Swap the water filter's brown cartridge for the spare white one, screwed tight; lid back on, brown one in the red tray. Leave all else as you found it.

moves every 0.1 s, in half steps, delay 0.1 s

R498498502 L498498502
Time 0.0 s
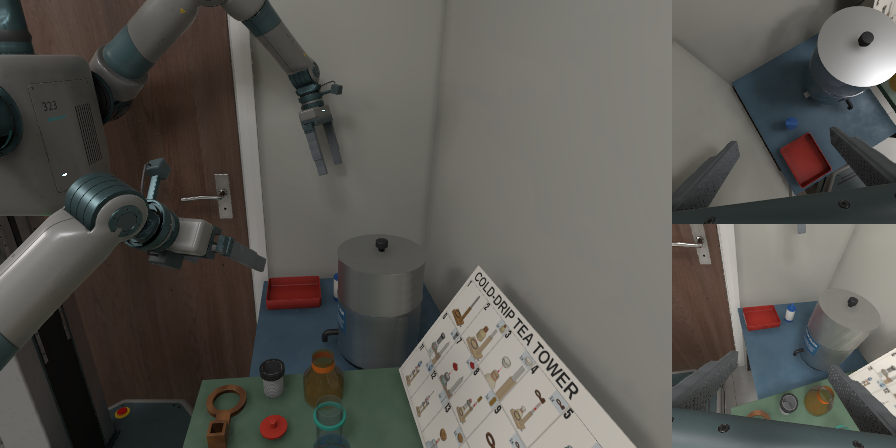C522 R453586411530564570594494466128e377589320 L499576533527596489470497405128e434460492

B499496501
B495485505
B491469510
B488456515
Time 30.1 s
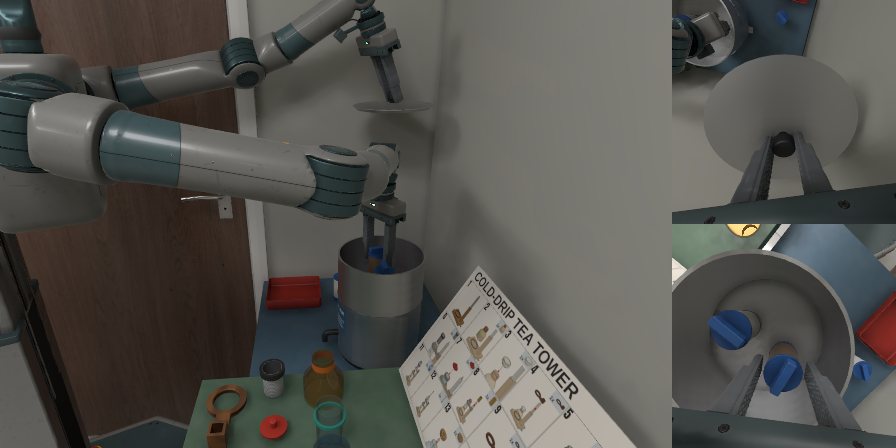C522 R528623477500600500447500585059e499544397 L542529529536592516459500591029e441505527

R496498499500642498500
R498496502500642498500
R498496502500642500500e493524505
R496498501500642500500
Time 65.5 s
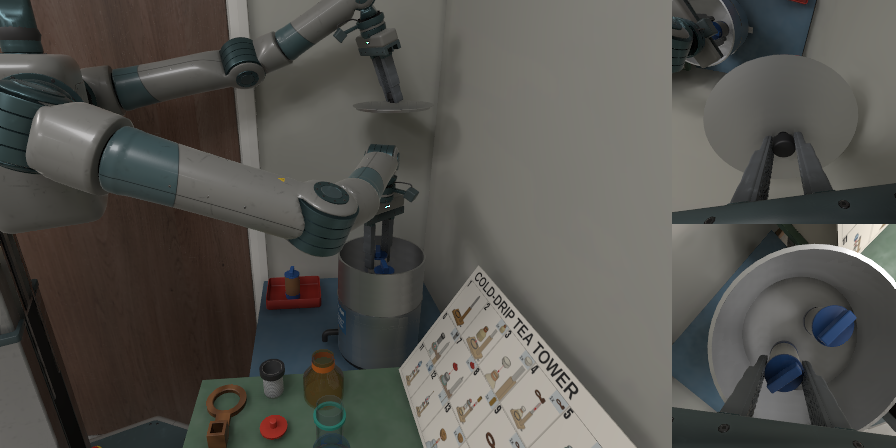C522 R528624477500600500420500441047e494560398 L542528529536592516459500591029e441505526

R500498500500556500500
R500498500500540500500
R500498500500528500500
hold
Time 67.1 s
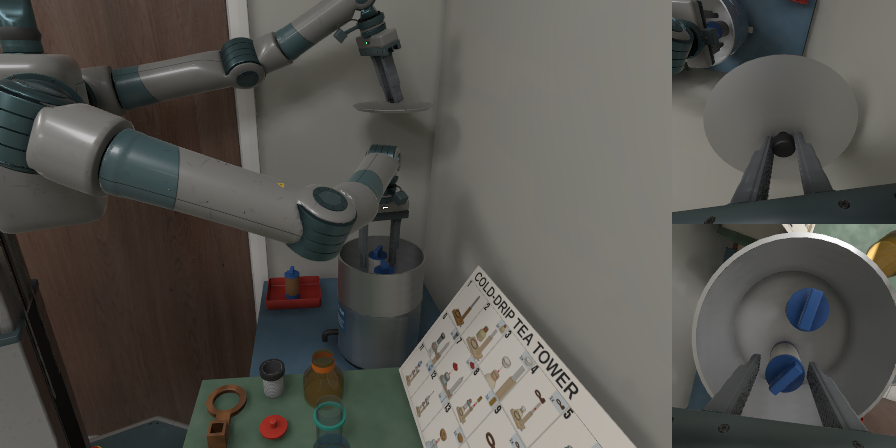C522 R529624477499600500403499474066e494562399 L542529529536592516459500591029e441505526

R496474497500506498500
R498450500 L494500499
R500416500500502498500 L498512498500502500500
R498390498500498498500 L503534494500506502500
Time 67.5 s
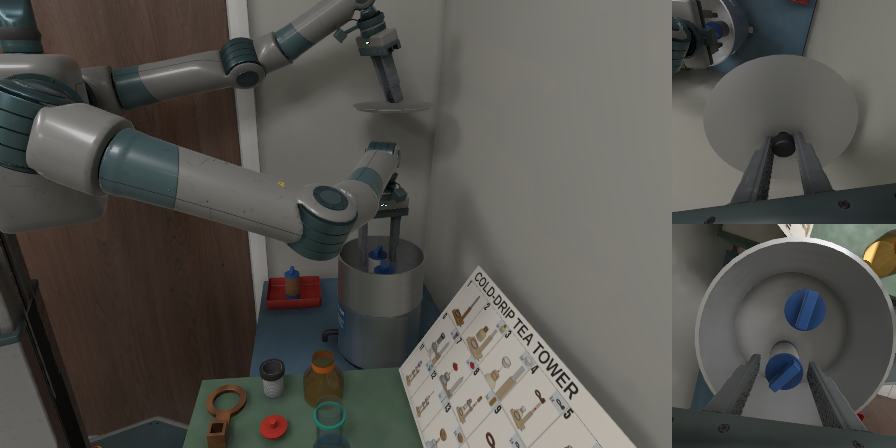C522 R529621476500600500403500476066e494561398 L542529529536592516459500591029e441505527

R495374483501494496500 L512564490501512504500
R490378462499490494500e520438467 L515592480501516504500
R485400431499482492500e518436428 L514612462501520504500
R482424402500474488500e511446396 L505618442499522504500
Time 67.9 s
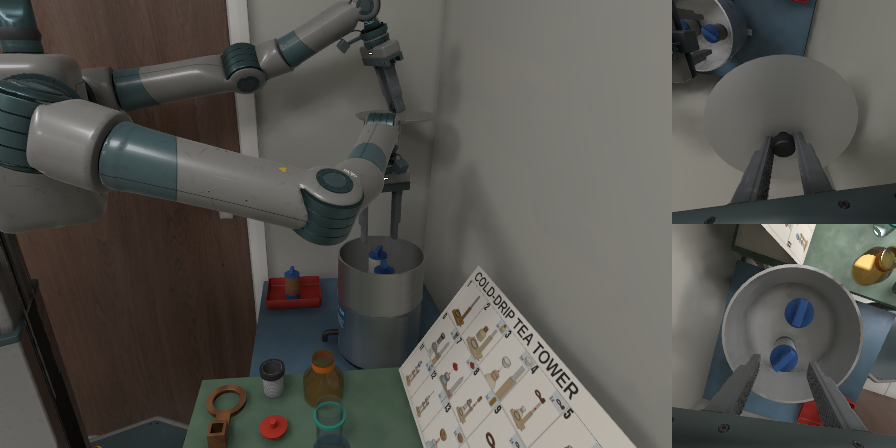C522 R528603474502600501403502474066e497553396 L544537528535592515463499593029e442509525

R479444381498470488500 L492614422499524506500
R476456373498468486500 L479604405499526506500
R475462368498468486500 L469594394499526506500
R473466368498468486500 L464588387497526506500
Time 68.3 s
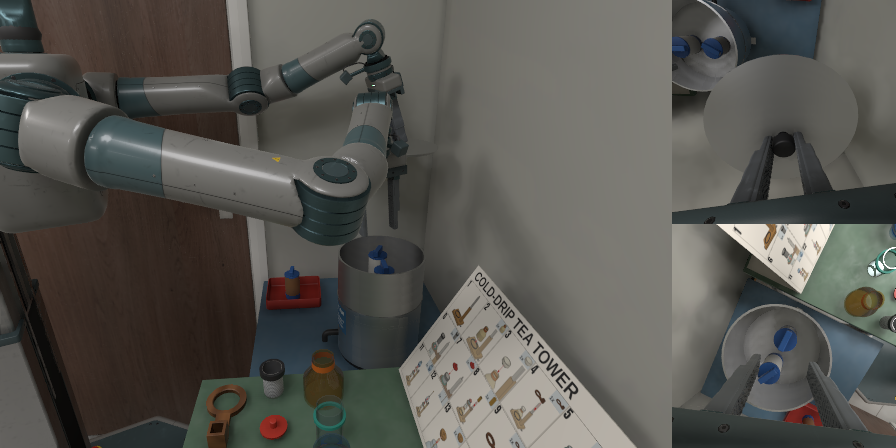C522 R526593458509600501409509460066e497545377 L545556517534593511475498597029e443523525

R473468368496468485500 L460584384497524506500
R475468368496470485500 L460582382497524506500
R475466368494470485500 L460582382497524504500
R475466368494470487500 L460582384499524504500
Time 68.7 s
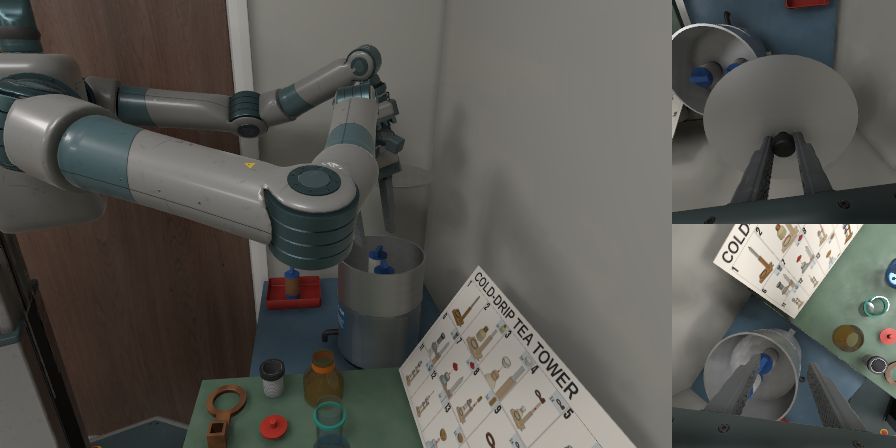C522 R522588437518598503418517445066e492542355 L540570499533594505489498599029e443538522

R475466370492470487500 L460582384499524504500
R477468381494472487500 L460582386497524504500e497556459
R479472403494478489500 L461584388497524504500
R485480431495484491500 L467584405497522504500
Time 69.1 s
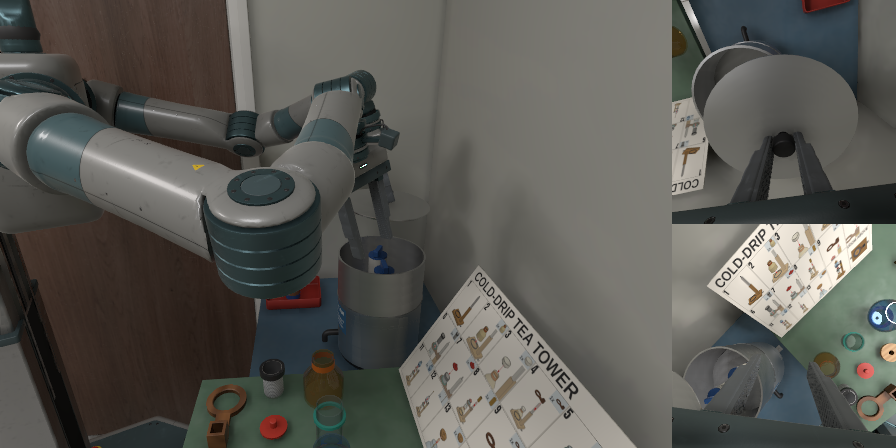C522 R519583416526597503430521432066e483537334 L534584480531595501502498600029e442549516

R490488464 L475578431
L482570459
L491554482
L493544495
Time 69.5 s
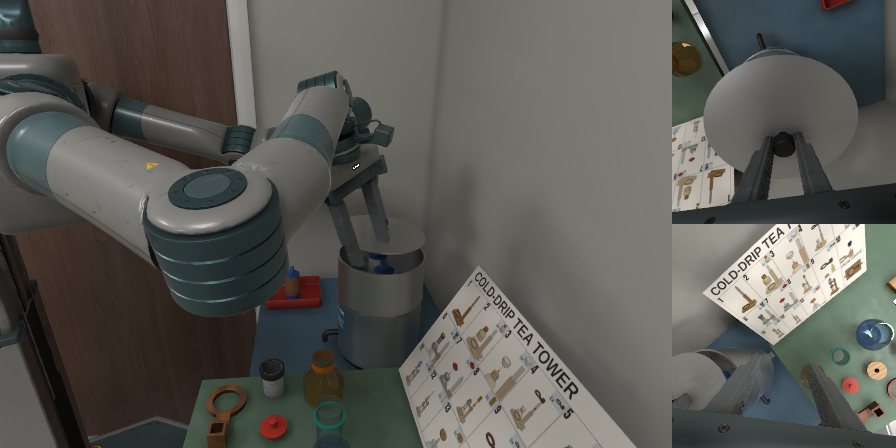C522 R517580408529596504436522427066e477535326 L530597467529596497511499599029e440557512

R496496499 L496534499
L498528500
L504518499500500498500
L508510499499500496500
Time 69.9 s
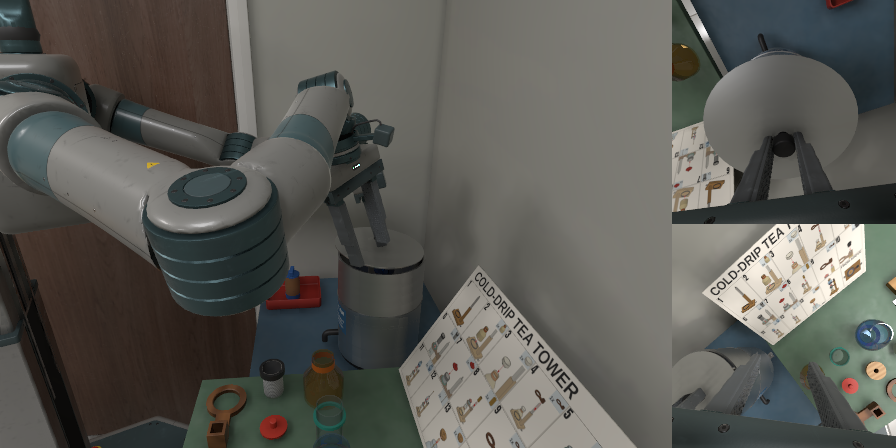C522 R517580408529596503435522427066e477534325 L530604467529596497511500599029e439561511

L508508499499500492500
L502510502498500488500
L496514501499500484500
L491514503499500484500
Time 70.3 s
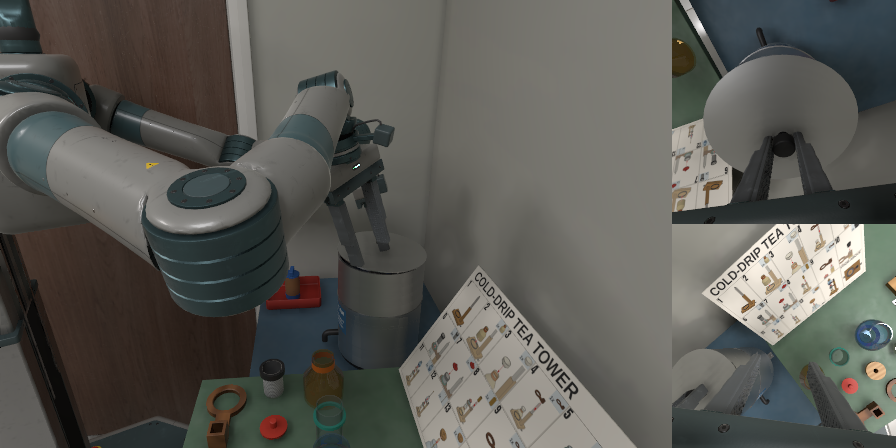C522 R517580407529596503435522427066e477534325 L531606466532595497512500599029e438563511

hold
hold
hold
hold
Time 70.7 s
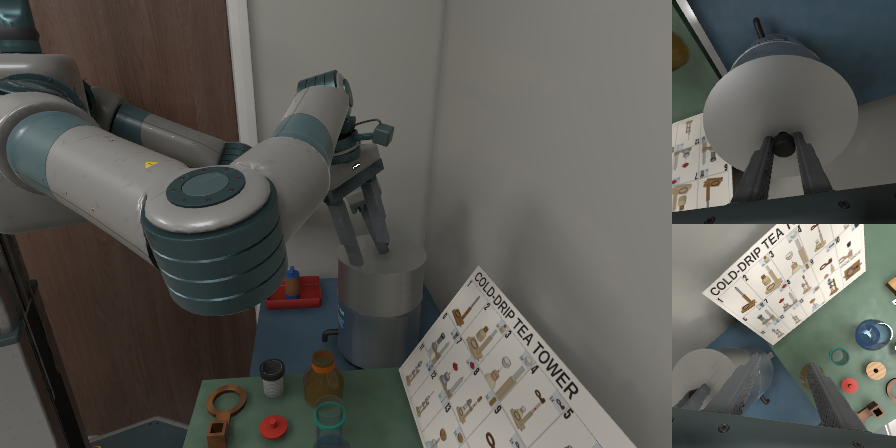C522 R517580408529596503435522427066e477534325 L531608466539592496512499599029e435568514

L496496501500500500500
hold
hold
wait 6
L496496501500500500521
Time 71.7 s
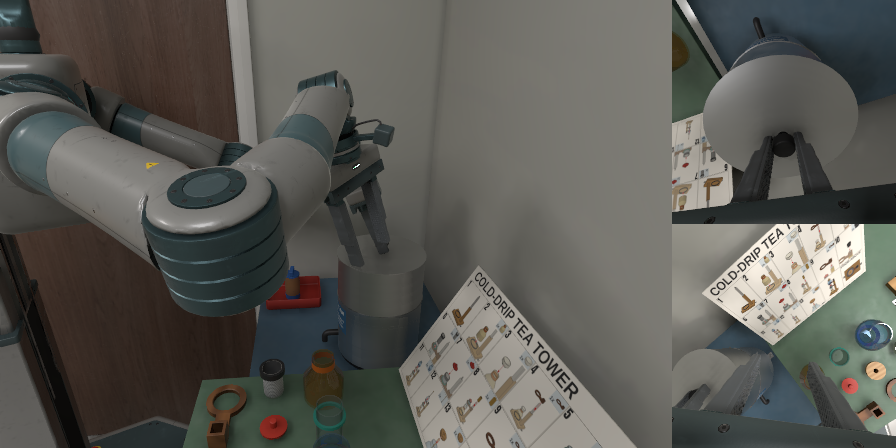C522 R517580407529596503435522427066e477534325 L531608466539592496512499599029e435568515

hold
hold
hold
L494494499
L488482500
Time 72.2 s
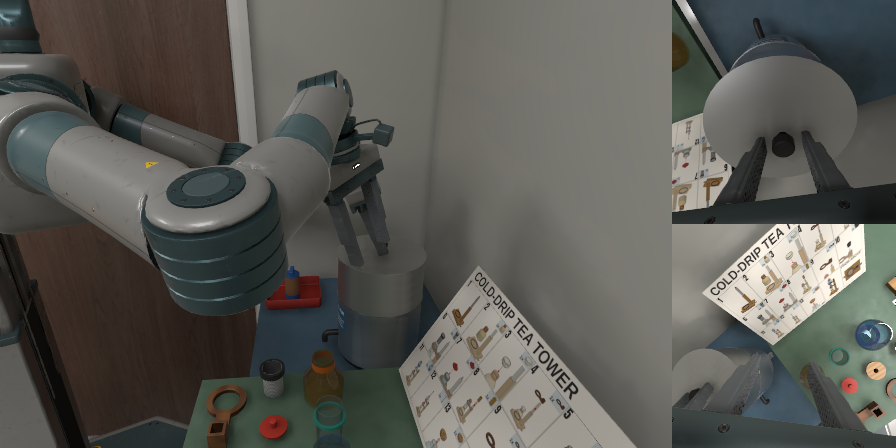C522 R517580408529596503435522427066e477534326 L531607466539592496512499599050e435568515

L479458503500500502504
L469424505
L461396506500500500512
L455380505e516448529
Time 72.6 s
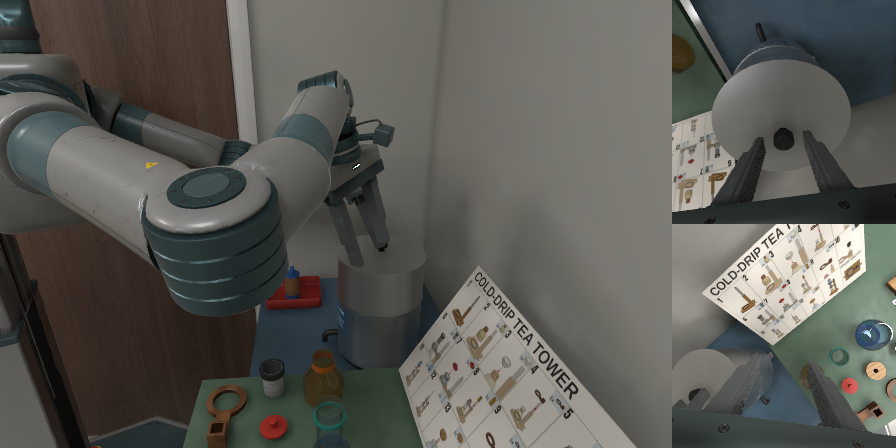C522 R517580408529596503435522427066e477534325 L528600466539592496512500599065e436567516

L457386505500500500504e519434535
L465404506e519432531
L473432504e514444525
L483462503
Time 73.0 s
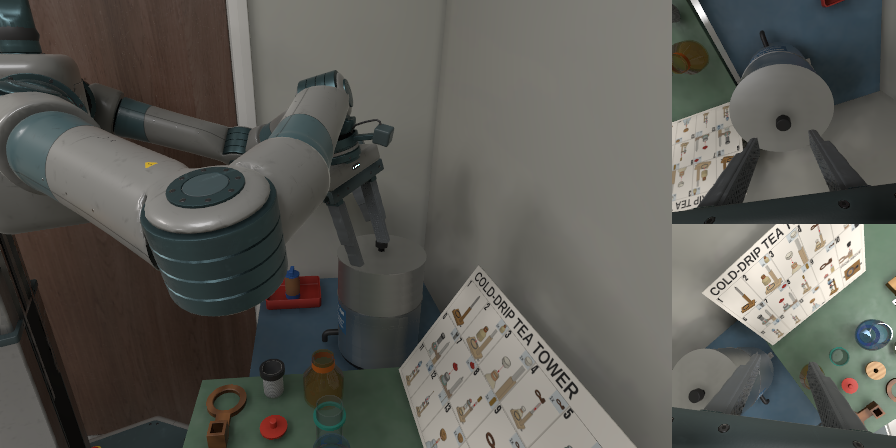C522 R517580408529596503435522427066e477535325 L522584467539592496512500599070e438558521

hold
hold
hold
hold
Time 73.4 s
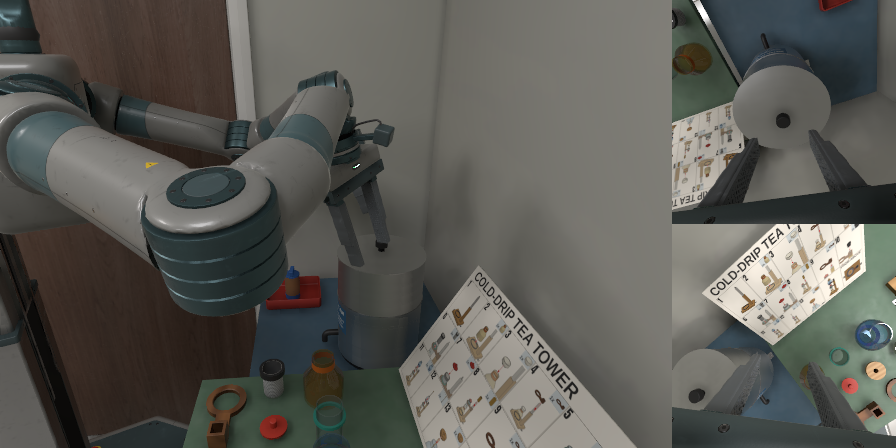C522 R517580407529596503435522427066e477535325 L521580467539592496512500599070e439554524

hold
hold
L500496502
hold
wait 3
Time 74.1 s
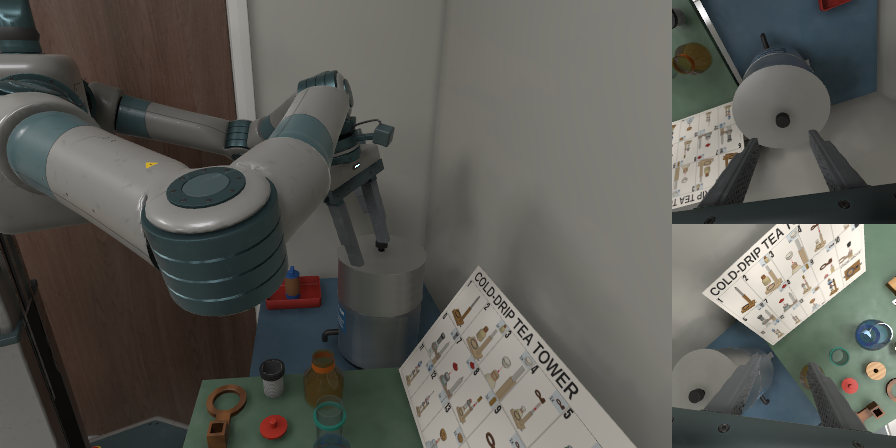C522 R517580407529596503435522427066e477535325 L521580467539592496512500599070e439554523

hold
hold
hold
hold
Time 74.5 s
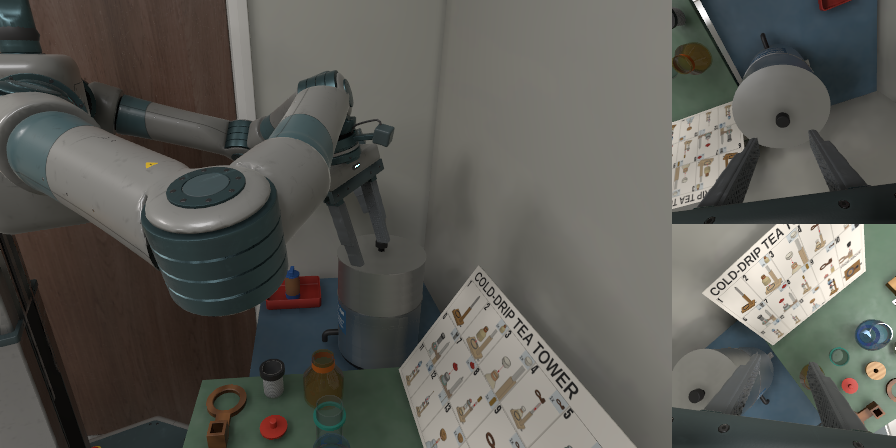C522 R517580407529596503435522427066e477535325 L521580467539592496512500599070e439554523

hold
hold
hold
hold
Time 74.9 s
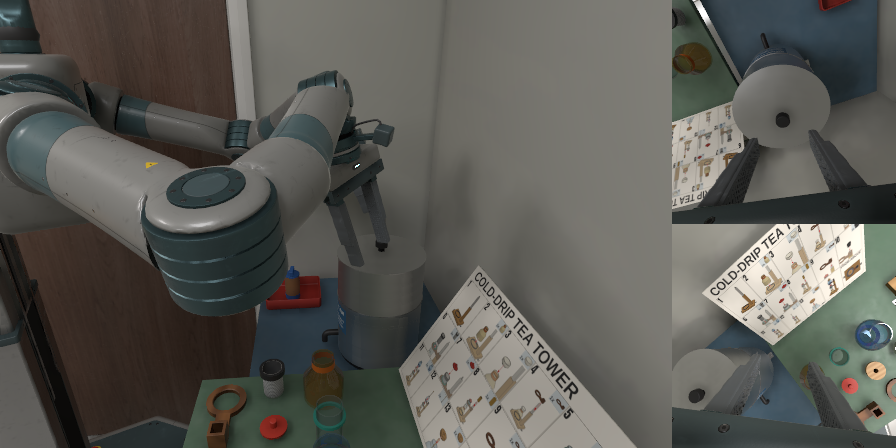C522 R517580407529596503435522427066e477535325 L521580467539592496512500599070e439554523

done
